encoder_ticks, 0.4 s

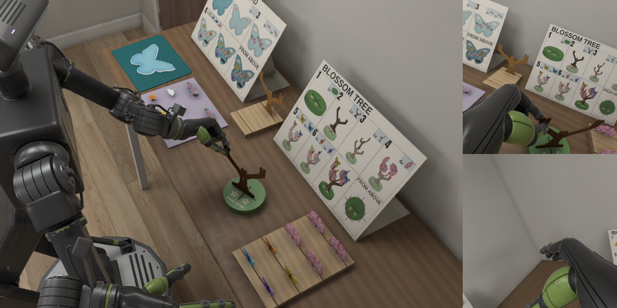R joints 15 46 81 124 61 -99 52, 278 -574 408, 90 24 -36, 35 -89 29, 96, tips 15 -12 123, 21 106 124, 4 106 125, -13 107 122, -28 104 102. L joints 40 0 -62 114 -13 -101 122, 469 -99 162, 50 -61 -61, -74 -67 5, 0, tips 15 -41 124, 16 -53 125, 6 -45 63, -10 -43 56, -22 -42 51. Torso joints 442. Base. Camera 207 -916 1144, 21 62 -76, 94 -33 0
2214,2572,2972,3455,2747,917,2634,96,15,-12,123,21,106,124,4,106,125,-13,107,122,-28,104,102,2508,2051,1344,3348,1895,904,3431,0,15,-41,124,16,-53,125,6,-45,63,-10,-43,56,-22,-42,51,442,0,0,2048

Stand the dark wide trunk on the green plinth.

2214,2572,2972,3455,2747,917,2634,96,15,-12,123,21,106,124,4,106,125,-13,107,122,-28,104,102,2499,2054,1338,3351,1880,920,3444,0,16,-50,121,18,-44,122,6,-44,63,-10,-43,56,-22,-42,51,442,0,0,2048
